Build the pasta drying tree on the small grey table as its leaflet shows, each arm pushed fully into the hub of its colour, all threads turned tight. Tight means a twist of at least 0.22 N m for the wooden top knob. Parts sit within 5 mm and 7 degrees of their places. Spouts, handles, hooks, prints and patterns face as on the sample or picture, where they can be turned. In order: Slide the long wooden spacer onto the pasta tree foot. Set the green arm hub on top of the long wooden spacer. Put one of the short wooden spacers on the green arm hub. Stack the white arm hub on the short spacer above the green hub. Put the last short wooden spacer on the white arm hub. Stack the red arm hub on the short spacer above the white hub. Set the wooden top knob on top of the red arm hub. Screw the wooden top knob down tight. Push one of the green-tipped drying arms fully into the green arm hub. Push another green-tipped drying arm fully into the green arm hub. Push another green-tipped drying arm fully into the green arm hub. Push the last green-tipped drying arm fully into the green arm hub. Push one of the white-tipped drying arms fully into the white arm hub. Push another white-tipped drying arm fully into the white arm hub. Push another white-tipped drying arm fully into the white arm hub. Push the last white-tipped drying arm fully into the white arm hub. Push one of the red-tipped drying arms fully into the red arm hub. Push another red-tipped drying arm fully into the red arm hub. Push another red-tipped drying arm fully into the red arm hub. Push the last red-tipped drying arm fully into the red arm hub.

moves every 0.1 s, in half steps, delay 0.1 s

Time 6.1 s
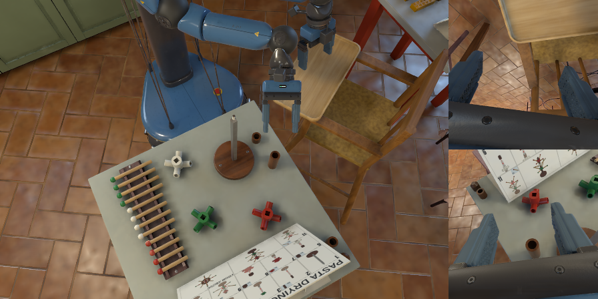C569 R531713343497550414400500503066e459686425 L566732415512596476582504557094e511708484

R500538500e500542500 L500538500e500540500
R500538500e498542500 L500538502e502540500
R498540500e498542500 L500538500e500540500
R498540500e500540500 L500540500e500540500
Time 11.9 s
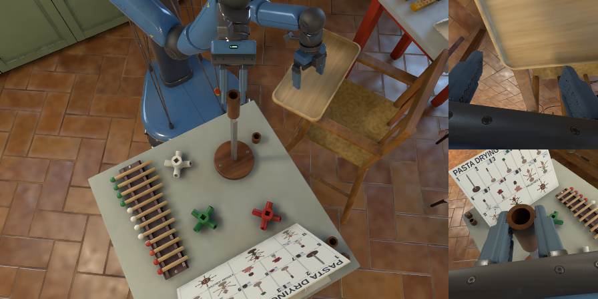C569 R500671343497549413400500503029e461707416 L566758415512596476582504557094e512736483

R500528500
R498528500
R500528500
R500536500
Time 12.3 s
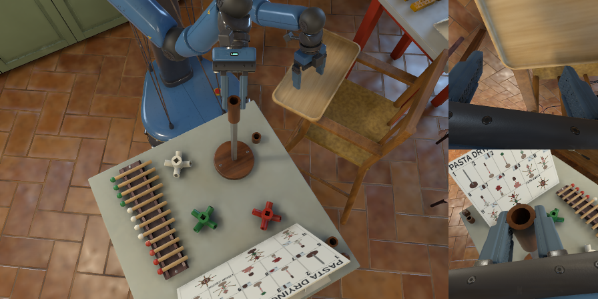C569 R500678342497549413400500503029e458711418 L566758415512596476582504557094e512736483

R500546500
R500562500
R498576500
R498584500
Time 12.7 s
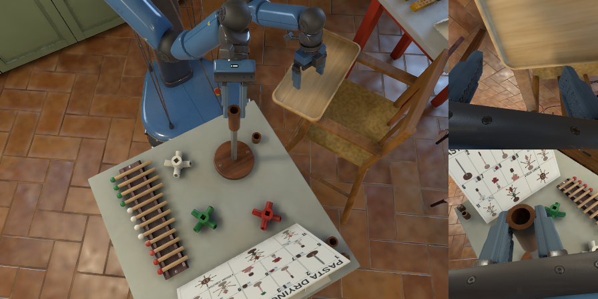C569 R500691342497549413400500503029e452718422 L566758415512596476582504557094e512736483

R500588500
R500588502
R500586502
R500586500
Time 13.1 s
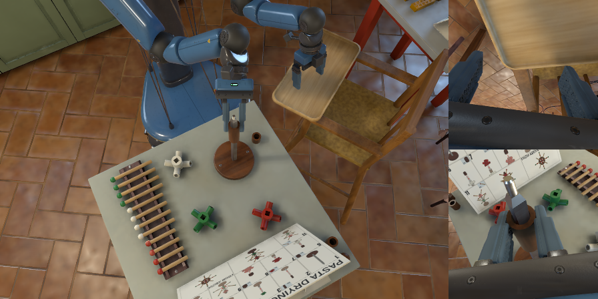C569 R500711342497549413400500503029e443725426 L566758415512596476582504557094e512736483

R500588500
R500588500
R500586502
R500580502
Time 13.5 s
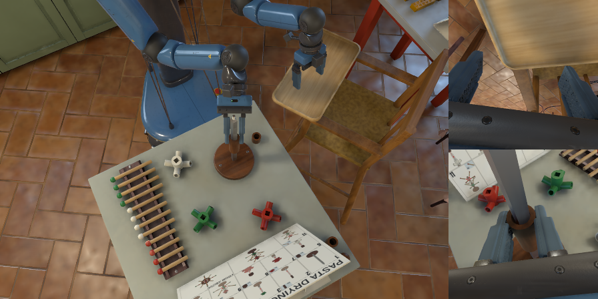C569 R500730342497549413400500503029e436729430 L566758415512596476582504557094e512736483

R500572500
R500558500
R500544500
R500530502
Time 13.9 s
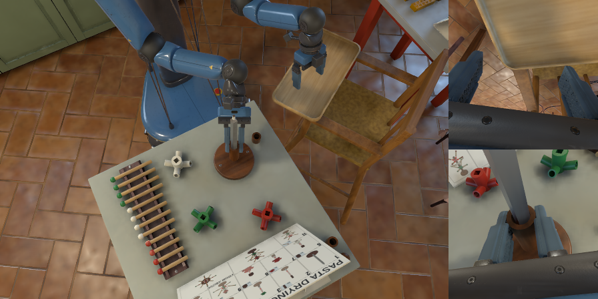C569 R500744342497549413400500503029e433731432 L566758415512596476582504557094e512736483

R500518502
R500510500
hold
hold
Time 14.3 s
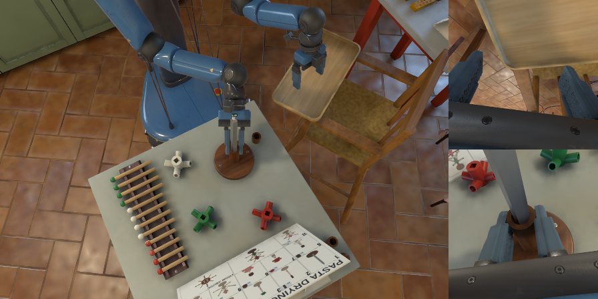C569 R500746342497549413400500503029e433731432 L566758415512596476582504557094e512736483

R500500500500500500519
L500500500
hold
R500498500
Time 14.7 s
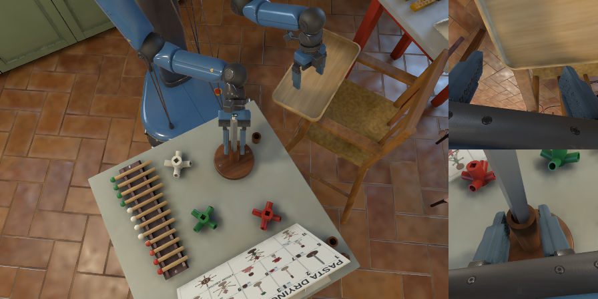C569 R500746342497549413400500503048e433731432 L566758415512596476582504557094e512736483

R499496502
R499496504
R500492515
R501488527
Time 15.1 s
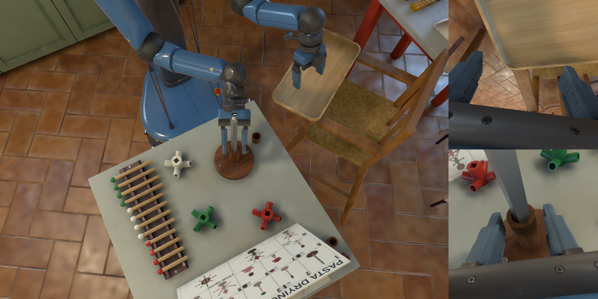C569 R500745344498549413400500503048e433731433 L566758415512596476582504557094e512736483

R495482538
R489478546
R474480544498498500500
R459482533498496500500
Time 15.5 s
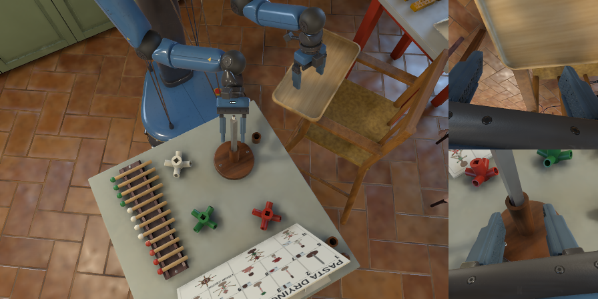C569 R497741353498548413400500502048e429734437 L566758415512596476582504557094e512736483

R444486516496496499500
R437490496496496499518
R439494472496494499500
R444498452494494501500
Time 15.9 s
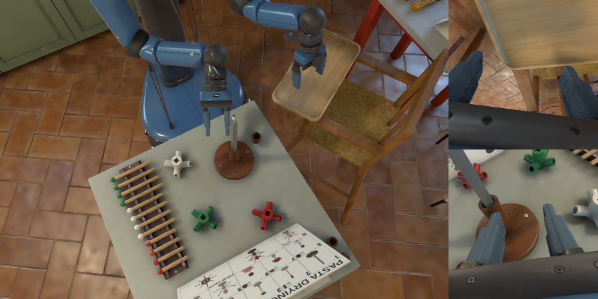C569 R485739353502546411400501498052e417737441 L566758415512596476582504557094e512736483

R457500428494496501500
R469502411494496500500
R479504400494496500500
R486508396496496499500
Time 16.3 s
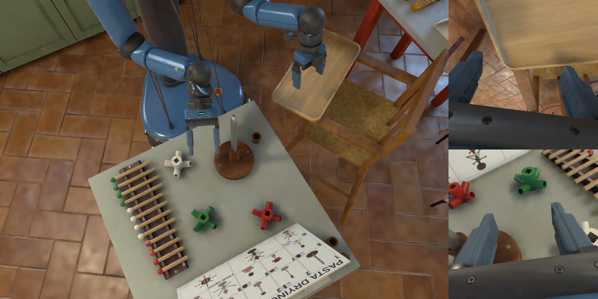C569 R477740334505542409400500495066e416737438 L566758415512596476582504557094e512736483

R492508397496496499500
R496510398494496500500
R502514402
R504518410496496501500
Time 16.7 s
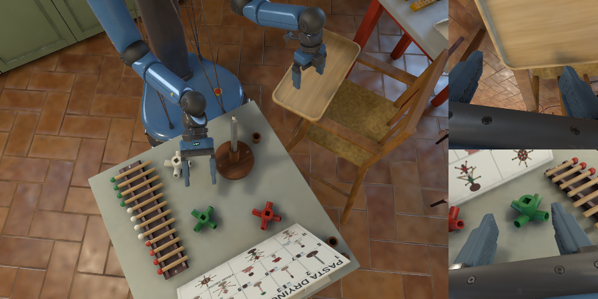C569 R476742312507539408400500492066e421733426 L566758415512596476582504557094e512736483

R504518427
R505520445
R504518466
R501514481
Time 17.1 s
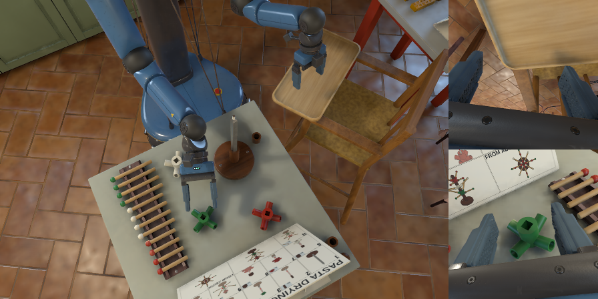C569 R476747299509538408400500491066e425730418 L566758415512596476582504557094e512736483

R502508493
hold
hold
R500500500
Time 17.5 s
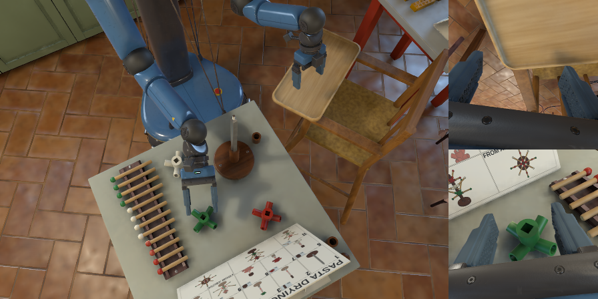C569 R477748298509538408400500491066e425729417 L566758415512596476582504557094e512736483

R500502500498500499482
R499508496
R500518494500498500500
R501524487
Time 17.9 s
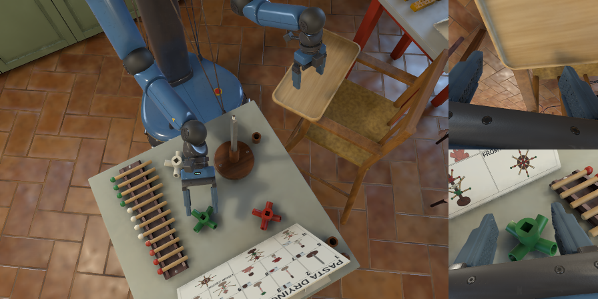C569 R477750297509537408400500490054e425729416 L566758415512596476582504557094e512736483

R501530487
R502526491
R500518494500500500478
hold
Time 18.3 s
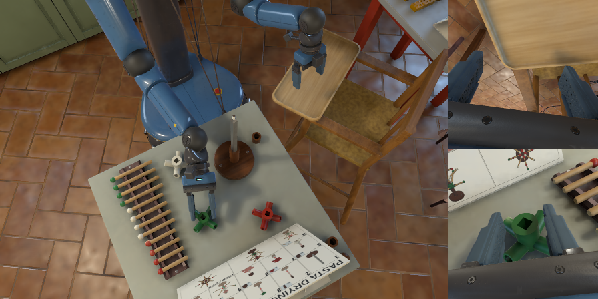C569 R477755295510537408401500490034e426728414 L566758415512596476582504557094e512736483

R500502498
hold
hold
R498486500500500500495
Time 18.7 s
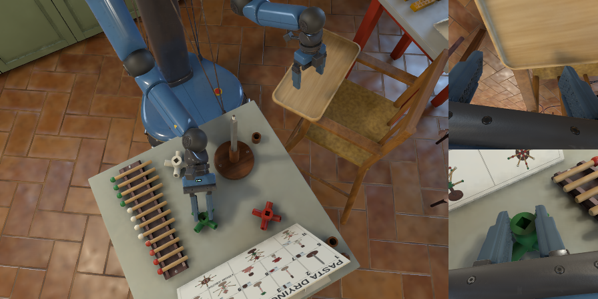C569 R477755294510537408401500490031e426728414 L566758415512596476582504557094e512736483

R499468502
R500444508500504500500
R499424519502506500500
R497408530502508500500
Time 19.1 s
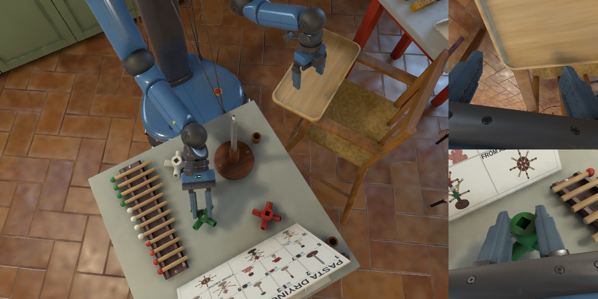C569 R477744296508538408400501492031e426728415 L566758415512596477582504557094e512736483

R497402538502510501500
R494400543502514501500
R495400545502514500500
R495402547502514500500
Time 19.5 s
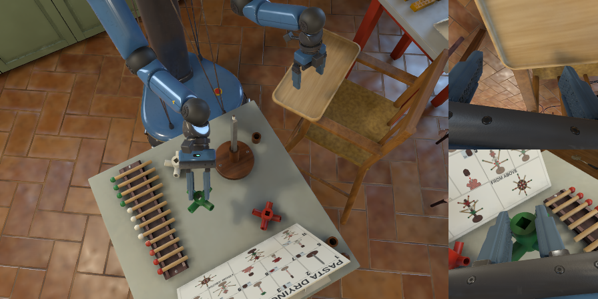C569 R476723306500540408400501501031e428728417 L566758415512596476582504557094e512736483

R498402548500516500500
R500400548500516500500
R500400548500516500500
R504400547500516500500
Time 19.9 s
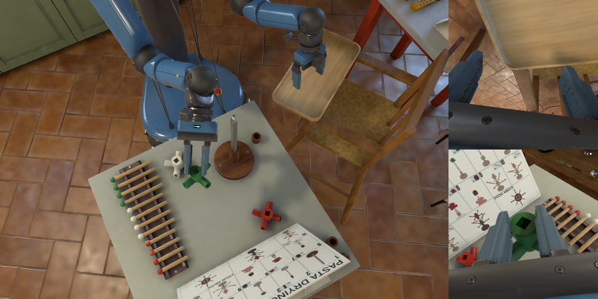C569 R475701316489540409401501512031e436724415 L566758415512596476582504557094e512736483

R510402547500516502500
R521404550498518500500
R532408552498518500500
R547418554498518500500
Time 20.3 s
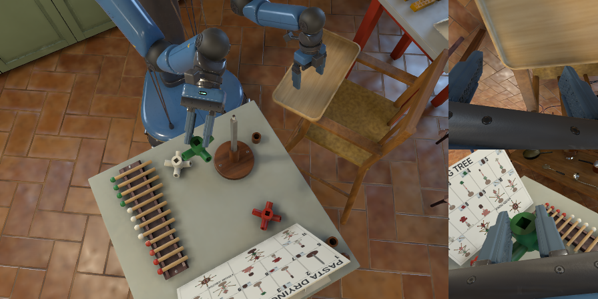C569 R480681327478540411403500524031e449715413 L566758415512596477582504557094e512736483

R560432555496518501500
R563452554496516501500
R562474550498514500500
R552498540498510500500
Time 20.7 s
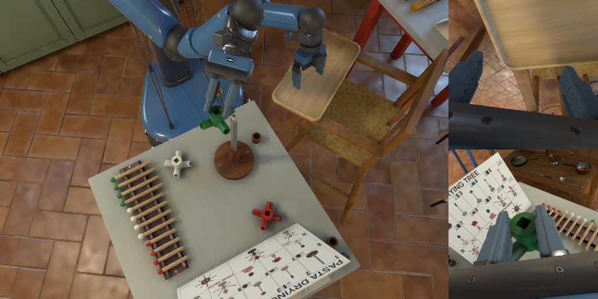C569 R493670339467538414407500536031e464705416 L566758415512596476582504557094e512736483

R538514527498506500500
R522520515
R508520506500502500500
R500514502
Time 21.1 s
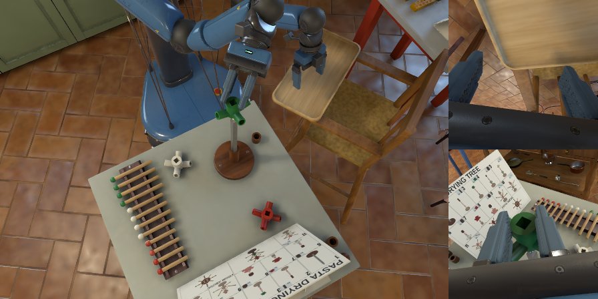C569 R499674343464537414408500539031e466704419 L566758415512596476582504557094e512736483

R500504500
hold
hold
R500506500
R500516500
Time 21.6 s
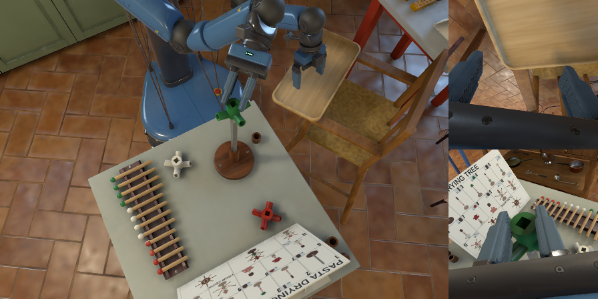C569 R499674343464537414408500539031e465705420 L566758415512596476582504557094e512736483

R500522502
R500526502
R500528500500502500500
R500528500
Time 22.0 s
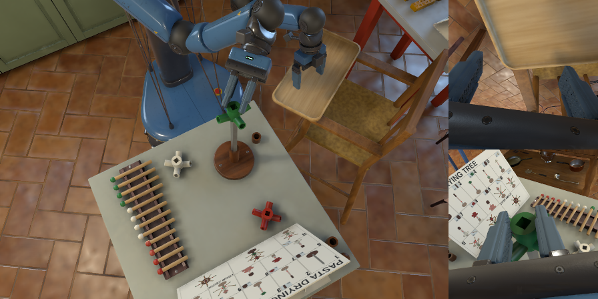C569 R499680343463537415408500539031e464707421 L566758415512596476582504557094e512736483

R500534500
R500544500
R500558500
R500574500
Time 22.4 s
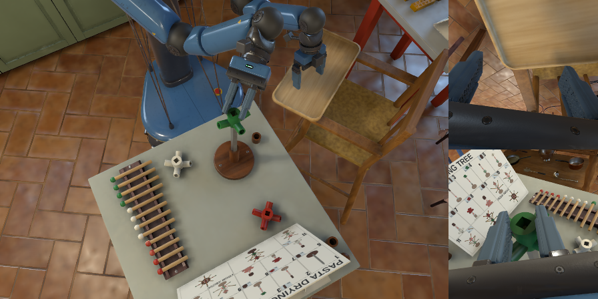C569 R499689343463537415408500540031e460711422 L566758415512596476582504557094e512736483

R500582502
R500584502
R500586502
R500584502
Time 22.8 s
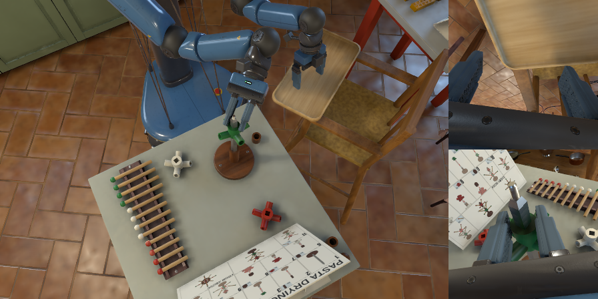C569 R499707343463537415408500540031e454717425 L566758415512596476582504557094e512736483

R500578502
R500570500
R500556500
R500540500
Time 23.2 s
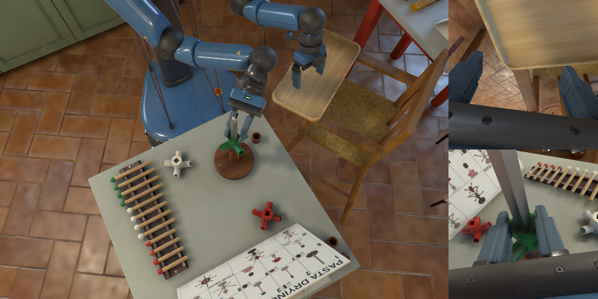C569 R499724343463537415408500540031e451720427 L566758415512596476582504557094e512736483

R500528502
R500520502
hold
hold
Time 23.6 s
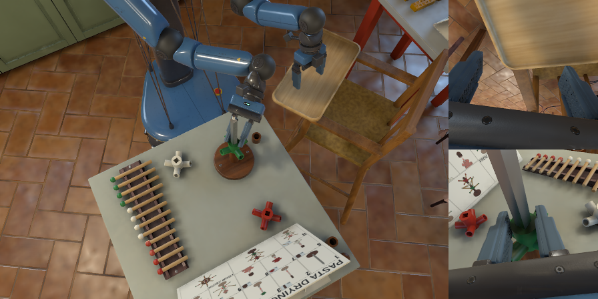C569 R499729343463537415408501540031e450721427 L566758415512596476582504557094e512736483

R500502500500500500517 L497500495499496502472
R500500500 L490498486496492507500
L483496475493486512500
L477496469492480517500
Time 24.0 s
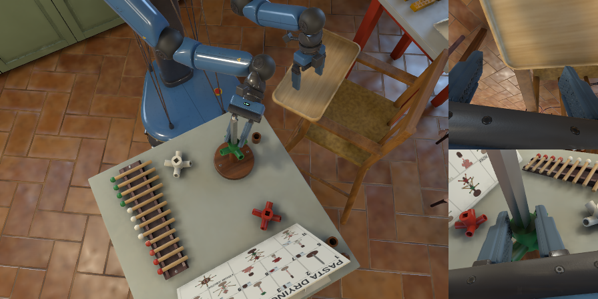C569 R499729343463536415408501540031e450721427 L564758413509596475579508560094e512735482

R500500502 L472494462491476521500
R501496506 L469494460492474525500
R505492513 L467496461492474527500
R510488522 L469494460494474526500
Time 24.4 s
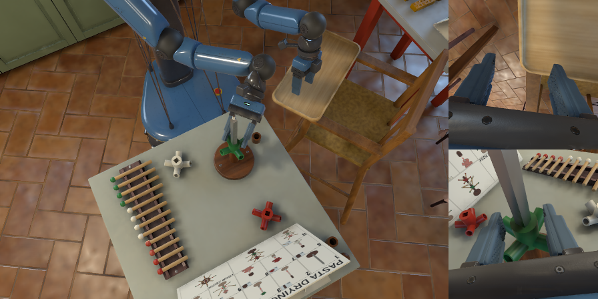C569 R500729344463537415408501540048e450721427 L558757404498595470564524573066e514734478

R511482534 L470496462497474528500
R508482546501500498500 L468496465497474530500
R490488548502500493500 L469496467499476529500
R469494549503502489500 L469496469501476529500
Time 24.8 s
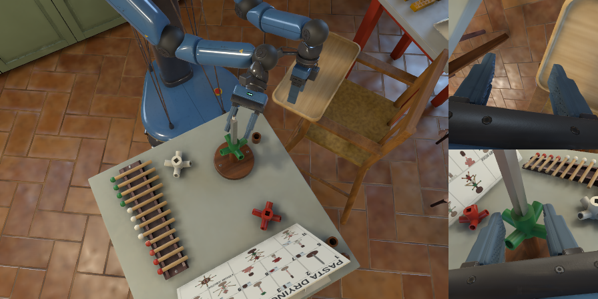C569 R502726352464538415408502540048e450723431 L551756396484593466541537583066e516732474

R441502544506504484500 L469494469503476528500
R420510535507504480500 L467494469504478530500
R407516522509506477500 L467494469506478530500
R402520511511506477500 L470494471507478529500
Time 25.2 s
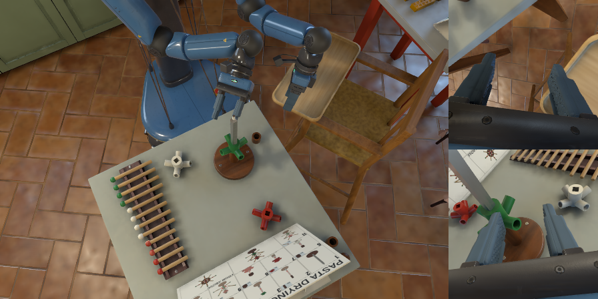C569 R488727361468546418410512542048e435731436 L544755389470589465517542589066e518730470

R399524499511508477500 L470492471507478529500
R399528493509508477500 L470492471509478529500
R402530488509508479500 L469492469510480531500
R405532485509510479500 L469488467510480531500
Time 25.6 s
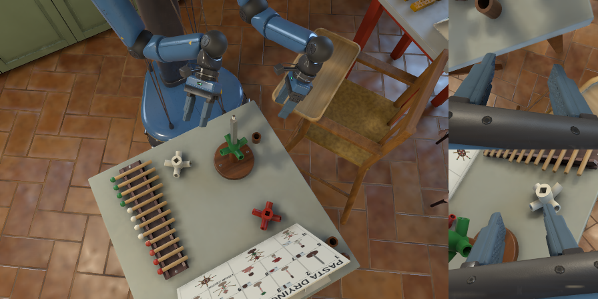C569 R465733361473558423416525548048e418737440 L537754382456583465493536593066e520728466

R405534483511510479500 L468488465512480530500
R405532483511508479500 L468488463511480528500
R405532483511510479500 L468488463511480528500
R407532483509510479500 L468486463512480530500
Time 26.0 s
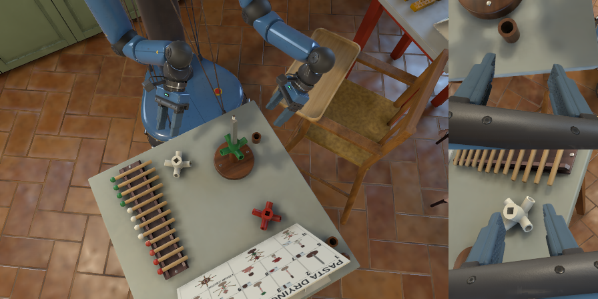C569 R444740357479568430424534556048e405739447 L530751374444575464471523593066e522725461

R411532482510510481500 L468490465514482530500
R417530484510510483500 L471494466513484528500
R432524486509508485500 L474502470510488522500
R448518489505506488500 L475510475508490516500
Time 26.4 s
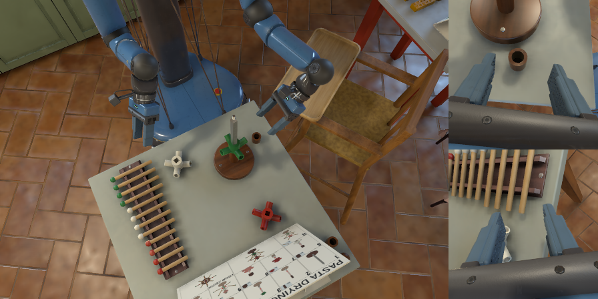C569 R425747353485576437434540564048e400739453 L523750367434565463456506590066e522722456

R463512493504504493500 L481516484505494511500
R476506496503502497500 L489516490
L495510497
L498504500500500500500
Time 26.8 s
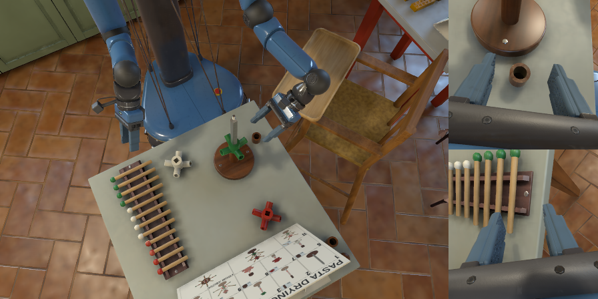C569 R418749352487579440438541567048e400739454 L520753363430562463453500588066e522722455

L500500500
R500500500
L500500500500500500482
L496510499
